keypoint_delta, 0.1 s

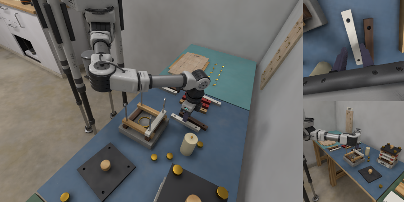R 207 556 483, 0 100 0, 59 0 81, 31. Base. Camera 613, 4 69 73, 100 -6 0

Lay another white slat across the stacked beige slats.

R500504500501501501500501501 B500500500
